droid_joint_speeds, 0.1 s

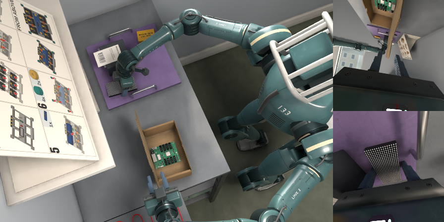R joints 83 43 -82 64 -102 77 -158, 629 -343 849, 26 -1 -97, 2 100 -1, 70. L joints 96 33 -77 49 -38 85 112, 601 141 1086, -1 -88 -47, 100 0 -2, 34. Torso joints 298. Base. Camera 594 409 2301, -7 -37 -93, -95 30 -4

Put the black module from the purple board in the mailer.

[0.00, 0.01, 0.00, 0.01, 0.00, 0.00, 0.01, 0.48, 0.00, 0.01, 0.00, 0.01, 0.00, 0.00, 0.00, 0.69, -0.001, 0.000, 0.000, 0.00]
